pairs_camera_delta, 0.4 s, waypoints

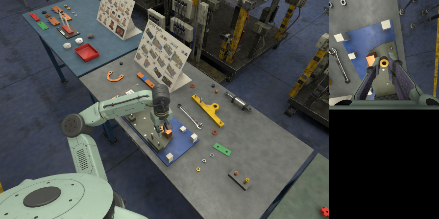R -14 100 1018, 0 63 78, -89 35 -28, 18. Base. Camera 1005, 0 -62 -79

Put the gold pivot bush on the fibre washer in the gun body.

position x=-6 y=-89 z=+84 rotation rx=+0.8 ry=-3.9 rz=-4.7 grip=-9 | base forward=+0 left=+0 turn_left=+0.0
